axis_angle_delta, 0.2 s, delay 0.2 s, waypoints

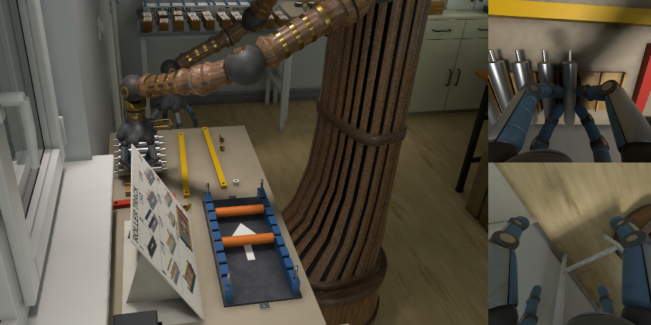R 418 -621 656, 0 0 -100, 0 100 0, 195, tips 0 -110 179, 109 0 179, 0 109 179, -109 0 179. L 714 -96 822, 0 0 -100, -50 86 0, 36, tips 0 29 177, 27 0 176, 1 -27 176, -27 0 176. Base. Camera 1090 1406 1753, -39 -76 -51, -90 44 3

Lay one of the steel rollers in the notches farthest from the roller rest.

right position: 0.0 0.0 0.0; rotation: -0.76 -0.65 0.02 0.1; index: 0.0 0.0 0.0; middle: 0.0 0.0 0.0; ring: 0.0 0.0 0.0
left position: 0.0 0.0 -1.0; rotation: 0.06 0.81 0.58 0.8; gripper: 4.7; thumb: 0.0 0.4 0.2; index: 0.6 0.0 0.3; middle: 0.0 -0.5 0.2; ring: -0.5 -0.1 0.2
base: 0.0 0.0 0.0
